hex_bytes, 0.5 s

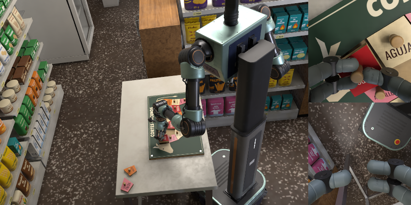R 332 1476 1606, -1 100 -6, -34 -6 -94, 18, tips 0 -18 129, 12 17 131, -12 17 130. L -137 1511 1218, -7 99 -13, 45 14 88, 3, tips 0 11 129, 12 -9 130, -12 -9 130. Base. Camera 2375, -9 70 71, 99 12 0

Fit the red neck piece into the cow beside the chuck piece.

800800800800800800DB38008008008008008008008008008117FE81B8127FE7D5FE8800800800800800800800800800800800800
